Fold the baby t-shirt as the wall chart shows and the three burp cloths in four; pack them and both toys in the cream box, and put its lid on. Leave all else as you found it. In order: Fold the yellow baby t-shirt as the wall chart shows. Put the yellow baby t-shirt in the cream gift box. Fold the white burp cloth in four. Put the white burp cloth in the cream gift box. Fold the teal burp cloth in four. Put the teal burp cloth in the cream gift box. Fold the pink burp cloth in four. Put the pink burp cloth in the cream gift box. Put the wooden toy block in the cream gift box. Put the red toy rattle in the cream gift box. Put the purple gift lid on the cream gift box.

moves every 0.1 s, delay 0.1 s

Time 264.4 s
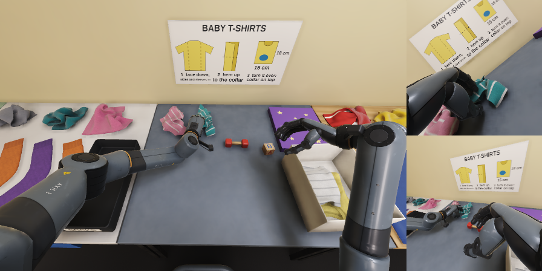C549 R562607337429571494491500600050t516514623i527580624m506580625r484580621e577622244 L494656403508582557488558419032t517478624i526429625m506429625r485429620e430591299 E500549

L501501507
L500500505
hold
L500500501
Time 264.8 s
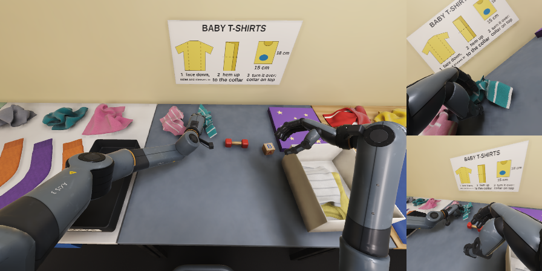C549 R562607337429571494491500600050t516514623i527580624m506580625r484580621e577622244 L494656406508582557488558419032t517478624i526429625m506429625r485429620e434592300 E500549

hold
hold
Lt500497500i500503500m500503500r500502500
Lt500495500i500505500m500505500r500504500
Lt500495500i500505500m500505500
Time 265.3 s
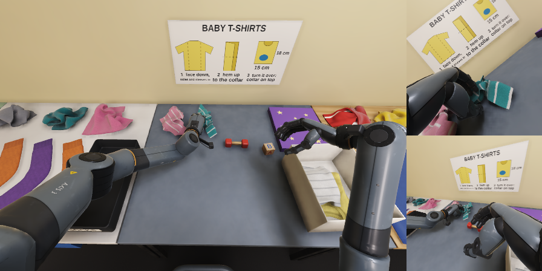C549 R562607337429571494491500600050t516514623i527580624m506580625r484580621e577622244 L494656406508582557488558419027t517475624i525432625m506431625r485431620e434592300 E500549

Lt500496500i500505500m500505500r500504500
Lt500496500i500505500m500505500r500504500
Lt500496500i500505500m500505500r500504500
Lt500496500i500505500m500505500r500504500
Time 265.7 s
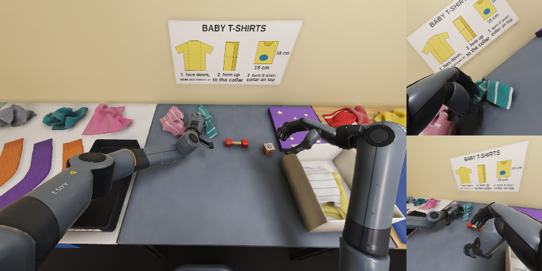C549 R562607337429571494491500600050t516514623i527580624m506580625r484580621e577622244 L494656406508582557488558419017t517470624i525438625m506437625r486435620e434592300 E500549

Lt500496500i500505500m500505500r500504500
Lt500496500i499505500m500505500r500504500
Lt500495500i499506500m500505500r500504500
Lt500495500i499506500m500505500r500504500
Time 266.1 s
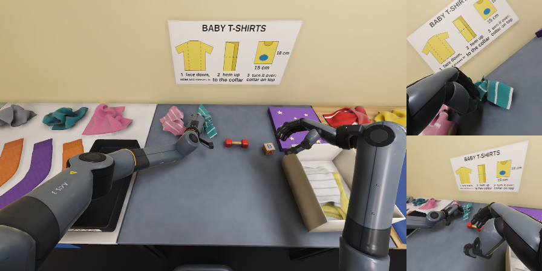C549 R562607337429571494491500600050t516514623i527580624m506580625r484580621e577622244 L494656406508582557488558419006t517466624i524444625m506443625r486440621e434592300 E500549

Lt500495500i499506500m500505500r500504500
Lt500495500i499506499m500506500r500504500
Lt500495500m500506500r500504500
Lt500494500r500504500
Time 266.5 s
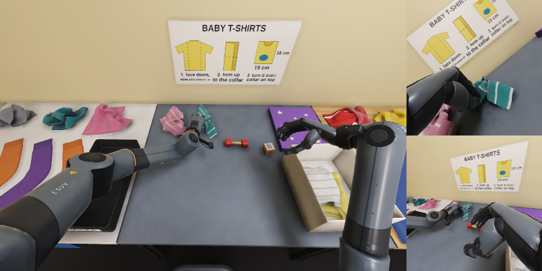C549 R562607337429571494491500600050t516514623i527580624m506580625r484580621e577622244 L494656406508582557488558419000t517461624i524449625m506450625r487445621e434592300 E500549

Lt500493499r500504500
Lt501488496i499507497m500504498r501506500
Lt503477491i499514494m500507496
Lt505467483i498521490m500511493
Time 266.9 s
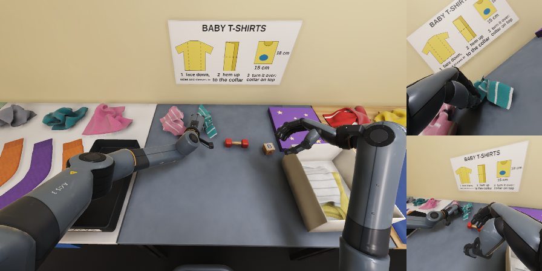C549 R562607337429571494491500600050t516514623i527580624m506580625r484580621e577622244 L494656406508582557488558419000t516459624i524449625m506451626r487451621e434592300 E500549

Lt506466481i498522489m500511493r500501500
Lt506467482
L500499500t506468483
L500496499
L499491499
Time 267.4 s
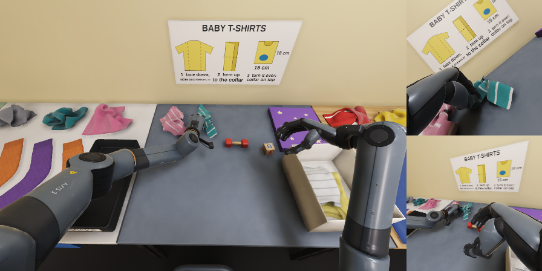C549 R562607337429571494491500600050t516514623i527580624m506580625r484580621e577622244 L494656406508582557488558419000t515455623i524449625m506451625r487453621e434592300 E500549

L498484499
L498477498e484488504
L497472497e481484505
L497469497500499500500e481484504
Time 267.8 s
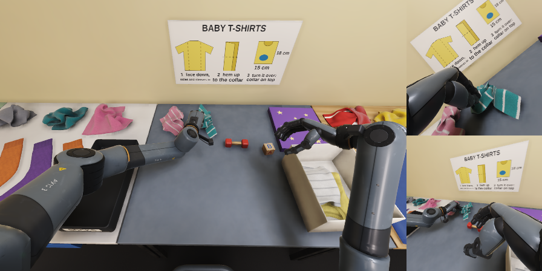C549 R562607337429571494491500600050t516514623i527580624m506580625r484580621e577622244 L494648405508582557488558419000t515455623i524449625m506451625r487453621e429589301 E500549

L497467497e482484503
L498467497e483483503
L497467496t501502501i500499500m500498500r500496500e484482503
L497467496t501503500i500498500m500497500e485482502
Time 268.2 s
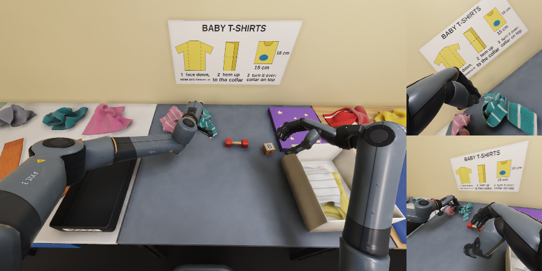C549 R562607337429571494491500600050t516514623i527580624m506580625r484580621e577622244 L493634404508582557489558419000t515456623i524449625m506451625r487452621e421581302 E500549

L498466497e486482501
L498467496t500500499e488482502
L498467496t500497499i500503499
L497467496t500496499m500501500
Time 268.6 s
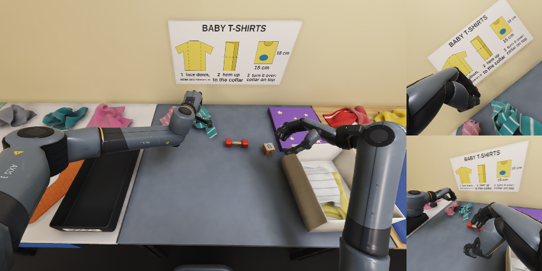C549 R562608337429571494491500600050t516514623i527580624m506580625r484580621e577622244 L491619402508582557489558419000t516459623i524447625m506448625r487449621e415574303 E500549

L497467495m500501499
L497468494e489479500
L496467493499501499500
L495467492498503499500
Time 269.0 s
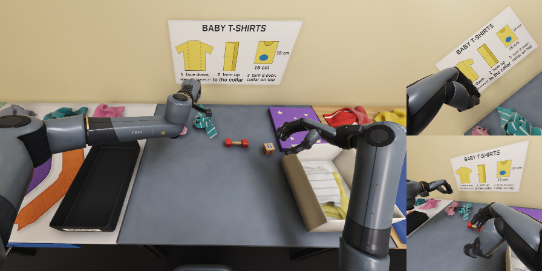C549 R562607337429571494491500600050t516514623i527580624m506580625r484580621e577622244 L490605400508582557489558419000t516458623i524447625m506448625r487449621e410566303 E500549

L494466490498503499500
L493464488498503498500
L493465485498504498500e482477490
L492466484498504498500m500502500e482474489
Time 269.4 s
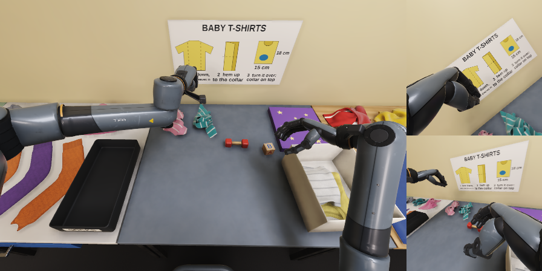C549 R562607337429571494491500600050t516514623i527580624m506580625r484580621e577622244 L488590395513583554487556418000t516458623i524447625m506448625r487449621e403557300 E500549

L492471483498503498500
L492476482498503498500
L492483481497504499500m500501499
L492489479497505499500t501497499
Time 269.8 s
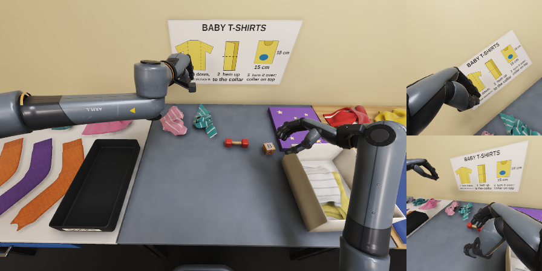C549 R562607337429571494491500600050t516514623i527580624m506580625r484580621e577622244 L485578387518584551484554417000t516458623i524447625m506449625r487449621e396548295 E500549

L492493477497505498500
L492495475496505499500
L492496473495505499500
L492496470496505499500e484486477
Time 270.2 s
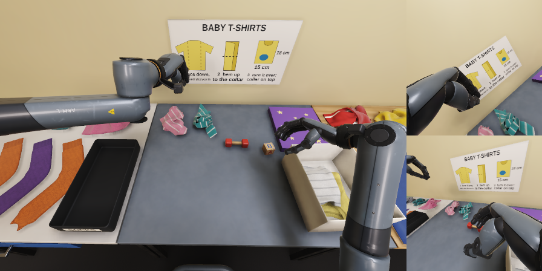C549 R562607337429571493491500600050t516514623i527580624m506580625r484580621e577622244 L482575376523586545478550416000t516458623i524447625m506449625r487449621e389544287 E500549

L491497467496505499500e484486474
L491497466496505499500e484487472
L492499468496505499500e488489474
L494499470496504499500
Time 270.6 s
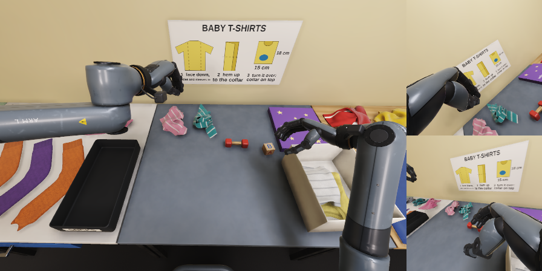C549 R562607338429571493491500600050t516514623i527580624m506580625r484580621e577622244 L478575362528588539473546415000t516458623i524447625m506449625r487449621e382539276 E500549

L495500476497503499500
L497499483498503499500
L498500491
hold
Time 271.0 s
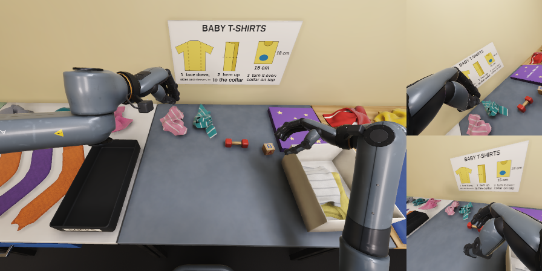C549 R562607338429571494491500600050t516514623i527580624m506580625r484580621e577622244 L477575352531589534470543415000t516458623i524447625m506449625r487449621e378536267 E500549

hold
hold
hold
hold
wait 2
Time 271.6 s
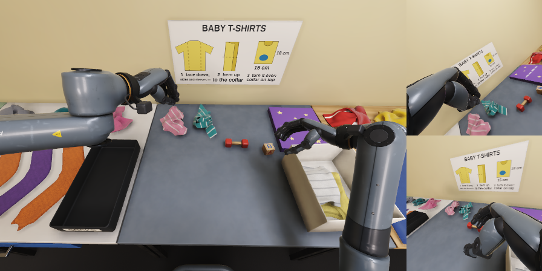C549 R562607337429571494491500600050t516514623i527580624m506580625r484580621e577622244 L476575352531589534470543415000t516458623i524447625m506449625r487449621e378535266 E500549

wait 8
Li500502499
hold
hold
L502504502499500501500t500497499
L503509505498499501500
L506515510498499502500t500500499i500500499m500500499r500498500
L508521513498498503500t500503500i500498500m500498500r500497500
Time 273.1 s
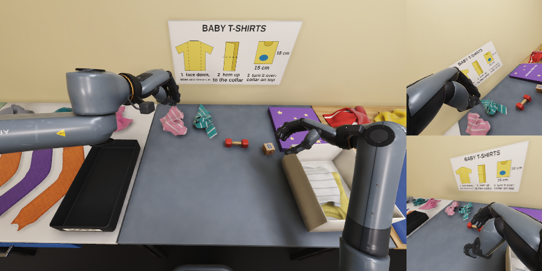C549 R562607338429571494491500600050t516514623i527580624m506580625r484580621e577622244 L477577354530590532470541414000t516458623i524447625m506449625r487449621e379537271 E500549

L509526515497498503500t500508500i501493501m500493500r499493500
L511528517497497503500t500506500i500495500m500495500r500496500
L512529518497497503500t500507500i501494500m500494500r499494500e515514527
L512529517497497503500t500503500i500497500r500497500
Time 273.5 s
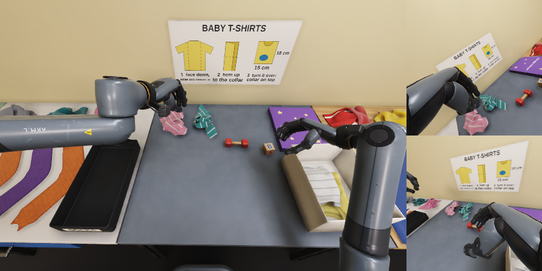C549 R562607337430571494491500600050t516514623i527580624m506580625r484580621e577622244 L481587360525592530471536412005t516464623i524442625m506443624r487443621e383542279 E500549

L511529517497498504500t500504500i500496500m500496500r500496500
L511530517497498504500t501503500i500497500m500496500r500496500
L512530517497497503500t501503500i500497500
L512530517497497503500t501503501i500497500m500496500r500497500
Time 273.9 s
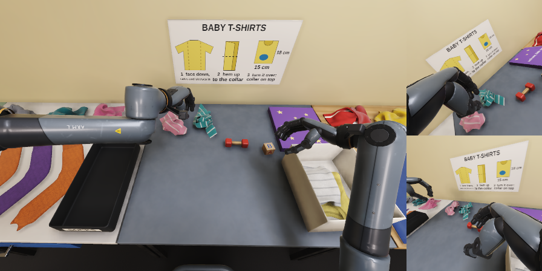C549 R562607337429571494491500600050t516514623i527580624m506580625r484580621e577622244 L485600367519595526472530409014t516469623i525438625m506439624r486438621e390548289 E500549

L512530517497497503500r500498500e522512520
Re498499499 L512530516497498503500t500503500i500497500m500497500r500497500
L512529516497498504500t500502500i500498500
L512529516497498504500t500502500m500498500r500498500
